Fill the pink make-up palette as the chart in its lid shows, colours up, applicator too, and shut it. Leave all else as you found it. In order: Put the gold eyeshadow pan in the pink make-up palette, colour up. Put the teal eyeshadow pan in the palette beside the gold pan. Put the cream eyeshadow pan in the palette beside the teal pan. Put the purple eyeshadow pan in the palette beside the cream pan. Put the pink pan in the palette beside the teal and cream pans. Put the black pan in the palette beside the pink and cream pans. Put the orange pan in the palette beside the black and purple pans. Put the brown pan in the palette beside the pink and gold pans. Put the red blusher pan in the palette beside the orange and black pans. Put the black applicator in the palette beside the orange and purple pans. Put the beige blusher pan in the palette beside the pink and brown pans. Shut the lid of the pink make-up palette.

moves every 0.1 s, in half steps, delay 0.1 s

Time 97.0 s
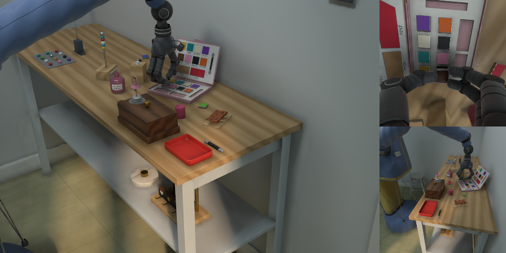C529 R474670647500600500444500417020t500478659i515520660m485520660e459546545

hold
hold
R498508501
R497516503500502500500
R497516503
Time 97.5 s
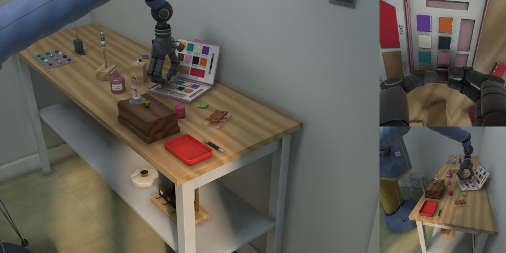C529 R474671648500600500444500417020t500478659i515520660m485520660e459546545

R498508501
R498504499
R498504499
hold
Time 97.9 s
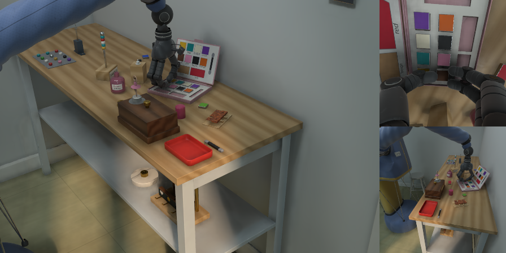C529 R474674648500600500443500418020t500478659i515520660m485520660e460548546

R498500501
hold
R498498499
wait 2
Rt500502499i500498499m500498499
Rt500501500i500499500m500499500
Rt500498500i500502500m500502500
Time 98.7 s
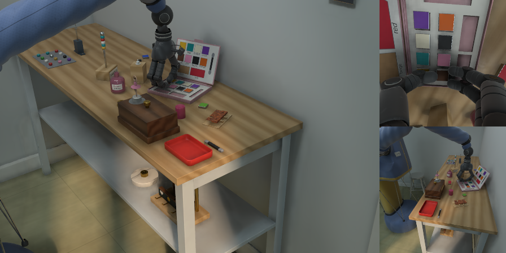C529 R474674648500600500443500418020t500478659i515520660m485520660e460548546

hold
Rt500498500
R496498501i500502500
R496494501t500494500i500508500m500507500
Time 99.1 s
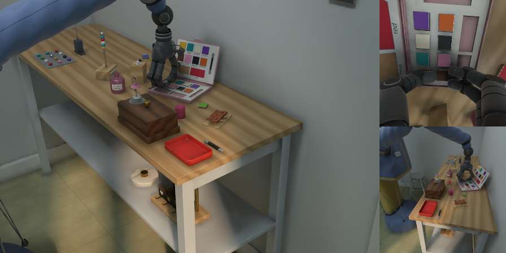C529 R474674648500600500443500418023t500476659i515522660m485522660e460548546

R496486499i500507500
R493474494503500497500i500505500
R486462485509500490500m500502500e499476460
R474458469515502484500e505472426
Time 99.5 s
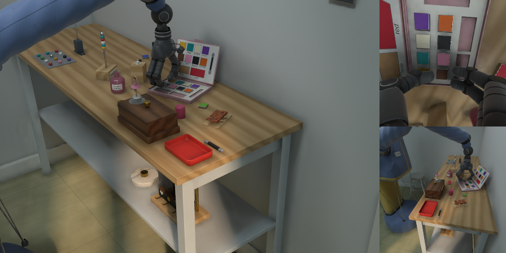C529 R473672647500600501443501418035t500471659i515528660m485528660e460547544

R460460451523502478500e510474397
R448474435520502483500e510482395
R441490418503502497500
R443504418488502511500
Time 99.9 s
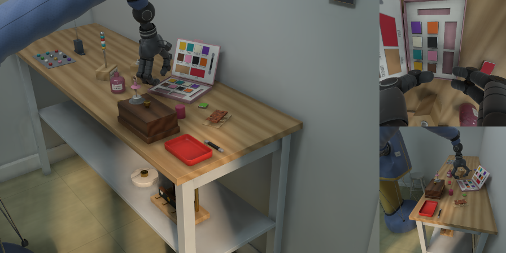C529 R466665638514598514444519420036t500470659i515528660m485529660e461540525

R448514428479502521500
R461518443479502521500
R470522460485500516500e506512502
R480520475491500510500
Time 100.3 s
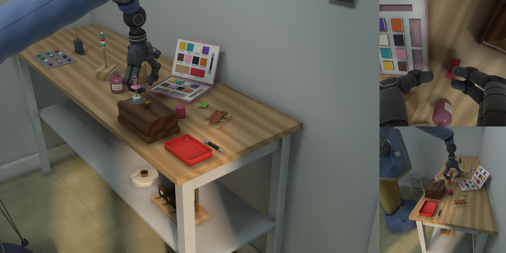C529 R456667623504600504441506419036t500470659i515528660m485529660e462541518

R487514488
R493506496
R496502499
hold
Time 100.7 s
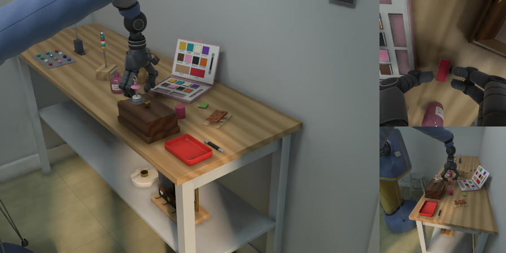C529 R453671619500600500441500419036t500470659i515528660m485529660e462542519

hold
hold
hold
R500508500
R500518500
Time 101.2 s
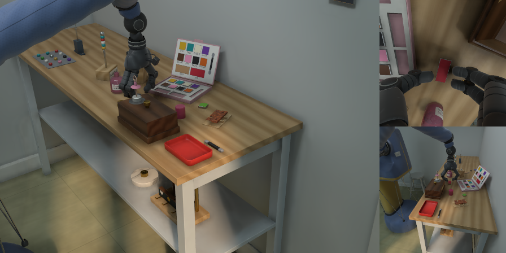C529 R453671619500600500441500419036t500470659i515528660m485529660e462542519

R500520500
R498514501t500506500i500496500m500495500
R496508501t500508500i500492500m500492500
R496504499t500503499i500498499m500498499
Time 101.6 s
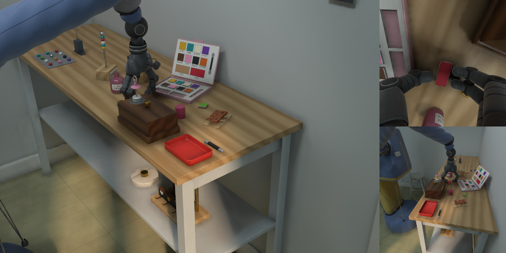C529 R453676619500600500441500419029t500474659i515525660m485525660e464545520

R498500499t500501500i500497500m500497500
Rt500502500i500495500m500495500
Rt500502500i500495500m500495500
Rt500504500i500495500m500495500
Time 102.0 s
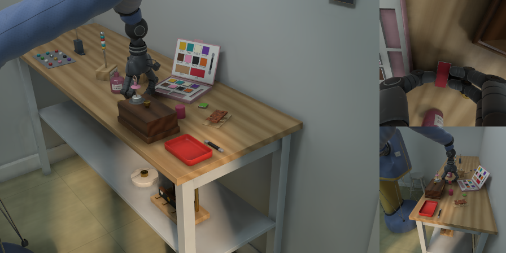C529 R453676619500600500441500419023t500476659i515522660m485521660e464545520

Rt500504500i500501500m500497500
Rt500501499i500499499m500499499
Rt500502497i500497498m500497498
Rt500504496i500496498m500495497
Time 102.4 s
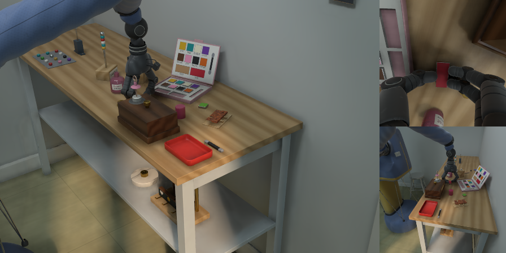C529 R453676619500600500441500419021t500477659i515520660m485520660e464545520

Rt500504497m500496498
R498492501t500505498i500496499m500495498
R498486499
R502476501501500496500
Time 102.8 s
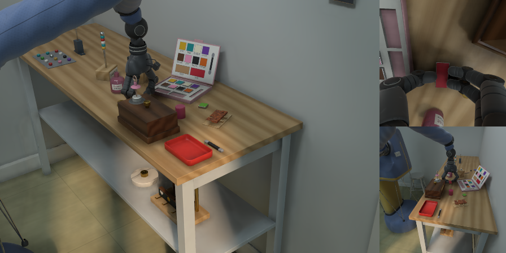C529 R454676619500600500441500419021t500476658i515520660m485519660e464545520

R510468501504500493500
R526460505510500488500e494482471
R545458509516498482500e493482460
R566460515516496482500e496490463
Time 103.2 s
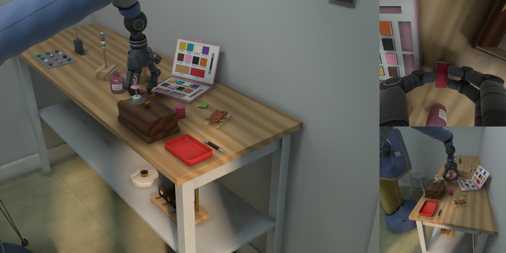C529 R458669620506600505441508419020t500476659i515519660m485519660e462542516

R582466520510496486500e500500477
R583482522498496499500e503506511
R578500519488498513500e505514547
R564514517484500518500e505518560
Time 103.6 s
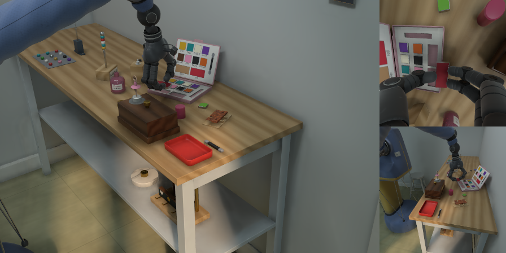C529 R475664624510599509445513418020t500476659i515519660m485519660e462540513

R550516515487500515500
R531518509491500508500
R519516506495500503500
R508510502
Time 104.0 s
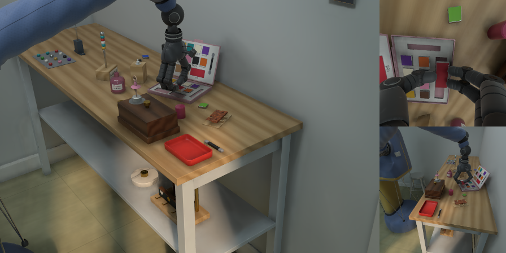C529 R484668626500600500444500417020t500476659i515519660m485519660e462543524

R502504501
R499500502
hold
hold
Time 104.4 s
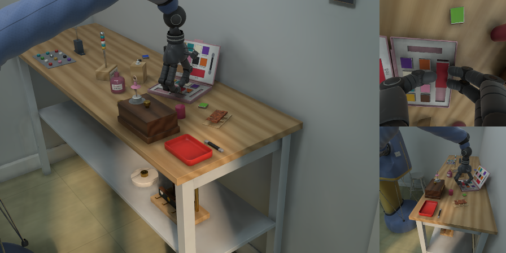C529 R485670626500600500444500417020t500476659i515519660m485519660e463545525

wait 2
R496508499
R496520499
R496520499
R498510499
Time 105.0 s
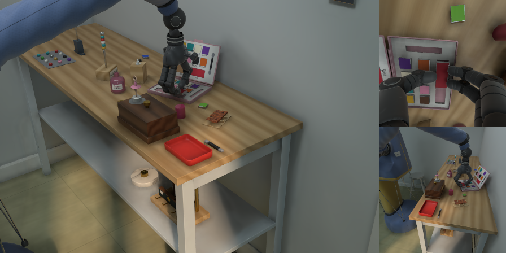C529 R485672626500600500444500417020t500476659i515519660m485519660e463546526

hold
R496500501
hold
R498500501
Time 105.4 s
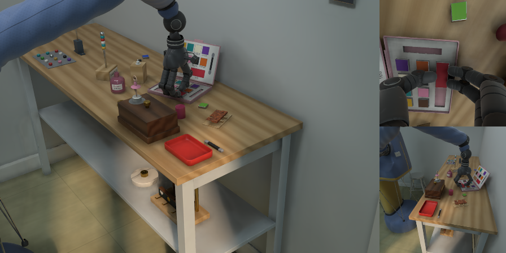C529 R485674626500600500444500417020t500476659i515519660m485519660e464547526

R498498499
hold
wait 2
Rt500503499i500498499m500498499
Rt500501500i500499500m500499500
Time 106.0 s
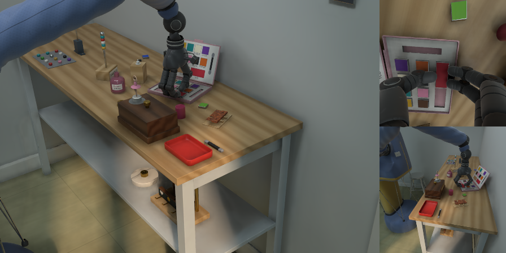C529 R485674626500600500444500417020t500476659i515519660m485519660e464547526

Rt500498500i500502500m500502500
Rt500497500i500503500m500503500
hold
Rt500499500m500503500
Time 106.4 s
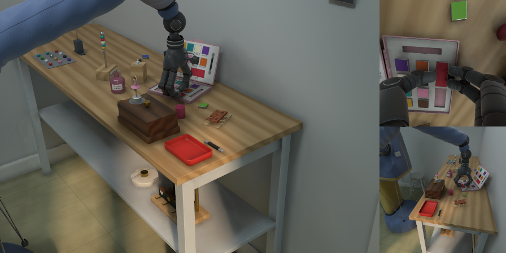C529 R485674626500600500444500417023t500475659i515520660m485520660e464547526

R498494499t500501500
R498486499i500501500
R500472494503500497500t500493500i500508500m500508500
R502456486504500493500t500487503i500517507m500516507
